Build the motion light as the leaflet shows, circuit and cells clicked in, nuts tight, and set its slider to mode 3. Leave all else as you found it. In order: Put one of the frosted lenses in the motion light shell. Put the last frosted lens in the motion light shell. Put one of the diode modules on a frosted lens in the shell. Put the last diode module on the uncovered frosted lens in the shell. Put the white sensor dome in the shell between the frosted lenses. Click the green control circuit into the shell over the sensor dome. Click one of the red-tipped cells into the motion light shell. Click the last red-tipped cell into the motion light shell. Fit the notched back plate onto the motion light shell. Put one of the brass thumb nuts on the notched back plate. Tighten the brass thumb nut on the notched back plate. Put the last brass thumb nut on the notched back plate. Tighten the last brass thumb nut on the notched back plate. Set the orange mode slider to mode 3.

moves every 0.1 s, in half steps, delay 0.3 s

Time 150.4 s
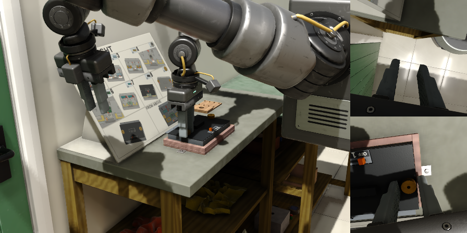C521 R506616514500600500457500410027e542508549 L459582468514597522585500447027e471507394

hold
hold
R500500500500502500496
R500500500500518500500
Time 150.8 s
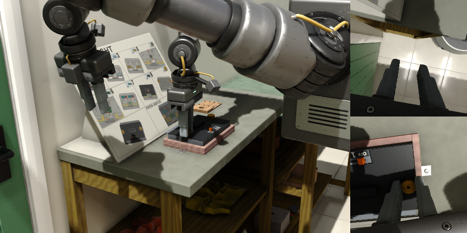C521 R506616514500600500457500410019e541508549 L459582468514597522585500447027e471507394

R500500500500558500500
R500500500500596500500
R500500500500612500500
R500500500500612500500
R500500500500612500500
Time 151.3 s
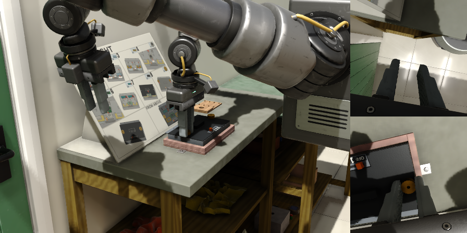C521 R506616514500600500442500419019e541509550 L459582468514597522585500447027e471507394

R500500500500614500500
R500500500498614501500
R500500500499614503500
R500500500501614502500
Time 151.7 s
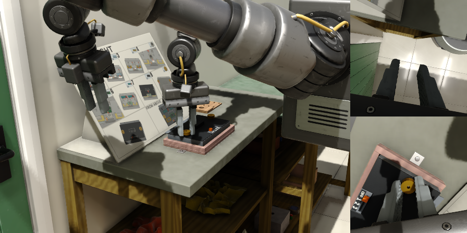C521 R506616514500600500401500487019e540514554 L459582468513597522585500447027e471507394

R500500500500612500500
R500500500500614500500e498518508
R498500501500614500500
R498500501501614502500
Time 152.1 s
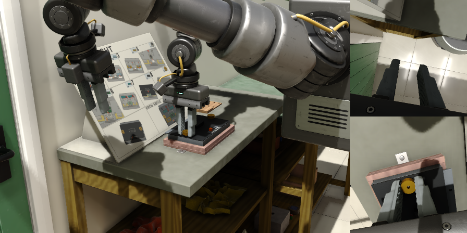C521 R506616514500600500423500564019e539520558 L459582468513597522585500447027e471507394

R498498501501614502500e500506504
R498498501500616500500e501498502
R498500501501614502500e502490499
R499500503501612502500
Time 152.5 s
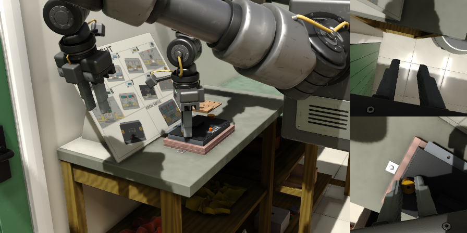C521 R506616514500600500493500600019e538525560 L460581468513597522585500447027e471507394

R499498503501614502500e502494499
R498498501500614500500e502494499
R498498501500614500500e501494497
R499498503500614500500e500498500
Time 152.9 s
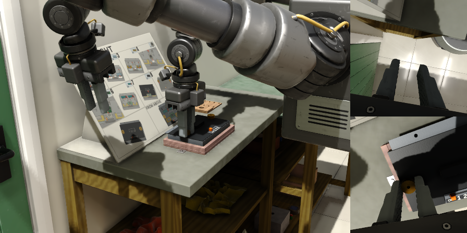C521 R506616513500600500569500573019e538525560 L459581468513597522585500447027e471507394

R499498503501604502500
R499500503501574502500e500504504
R498500501500548500500e501494497
R498500501500540500500e501486495
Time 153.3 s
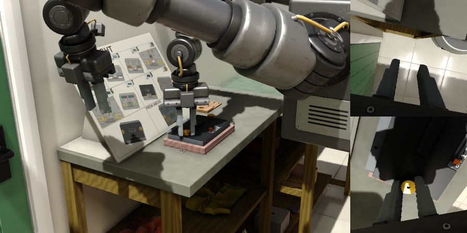C521 R506616514500600500600500499019e539525560 L459581468513597522585500447027e471507394

R498498501500538500500
R500498500500536500500
R500498500500536500500
R500498500501538502500
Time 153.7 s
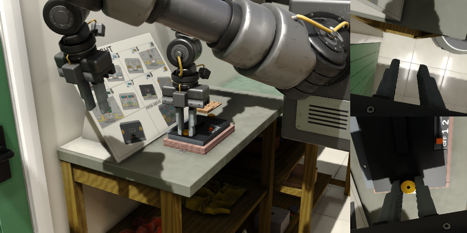C521 R506616514500600500590500456019e539524560 L459581468513597522585500447027e471507394

R500498500500538500500e501500502
R500498500500536500500e501488495
R500498500500536500500e502486496
R500498500501538502500
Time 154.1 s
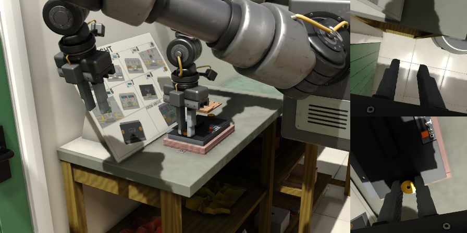C521 R506616514500600500575500433019e538526560 L459582468514597522585500447027e471507394

R501498502501550502500
R501498502500576500500
R500500500500584500510e500504504
R500500500500552500508
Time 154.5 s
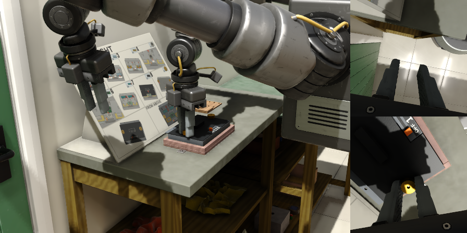C521 R506616514500600500554500416019e539524560 L459582468514597522585500447027e471507394

R500498500500518500500
hold
R500500500501482502500
R500500500501440502500
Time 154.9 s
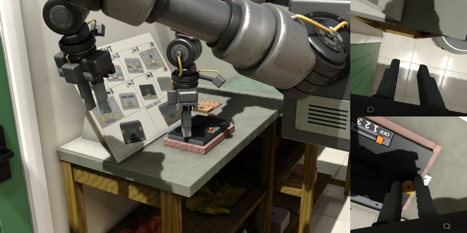C521 R506616514500600500509500400022e538526561 L459581468513597522585500447027e471507394

R502500499500404500500e503476489
R502500499500388500500
R501500502500386500500
R501500502500386500500e503474486
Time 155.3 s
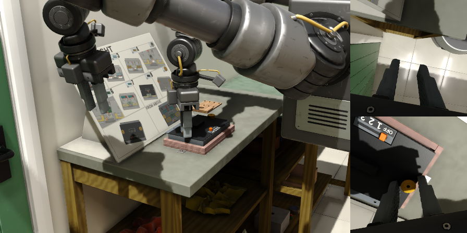C521 R505616514499600500525500403027e539525560 L459582468514597522585500447027e471507394

R500498500500386500500
R500498500502386499500
R500500500500388500500e505472481
R500500500500388500500
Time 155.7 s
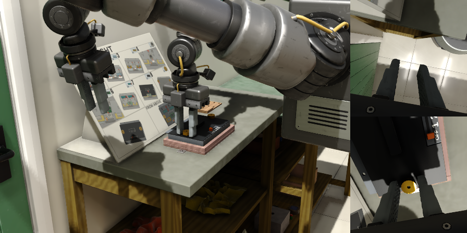C521 R506616514500600500588500453027e539519558 L459582468514597522585500447027e471507394

R500500500500386500500
R500500500500386500500
R501498502500386500500e501492495
R503498501500386500500e499502503
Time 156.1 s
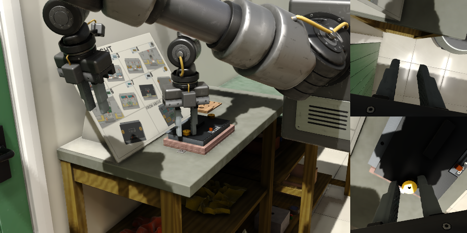C521 R505616514500600500595500532027e540513554 L459582468514597522585500447027e471507394

R500500500500386500500
R500502500500388500500e499500498
R500500500500388500500e500500500
R500498500500386500500e499504503
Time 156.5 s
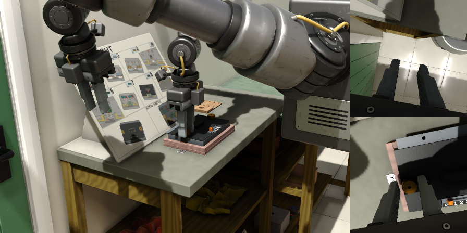C521 R506616514500600500540500592027e541511553 L459581468513597522585500447027e471507394

R501500502500384500500
R500500500500386500500e499502503
R500500500500386500500
R500498500500386500500e500504504
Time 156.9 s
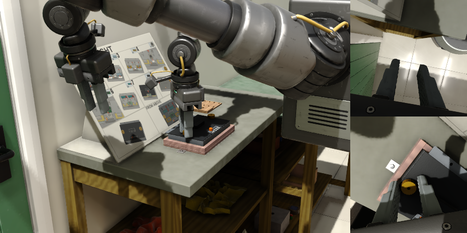C521 R505616514500600500460500592027e541511552 L459582468514597522585500447027e471507394

R503500501500386500500
R502500499500388500500e499502503
R500500500500386500500e499500498
R500500500500386500500e498508504
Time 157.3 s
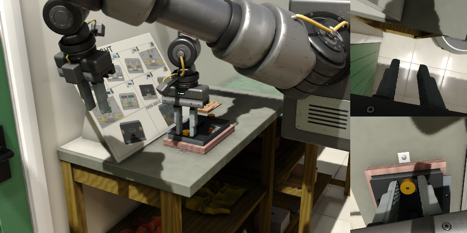C521 R505616514500600500406500533027e541511552 L459582468514597522585500447027e471507394

R500500500502386499500
R500498500500386500500
R500498500500402500500
R501500502500444500500
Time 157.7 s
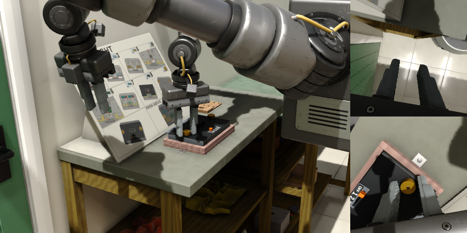C521 R506616514500600500412500453027e541511552 L459582468514597522585500447027e471507394

hold
hold
hold
R500498500500502500485
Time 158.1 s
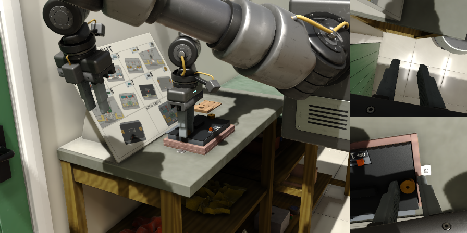C521 R506616514500600500458500409027e541508550 L459582468514597522585500447027e471507394

hold
R500500500500500500500
R500500500
R500500500500516500500
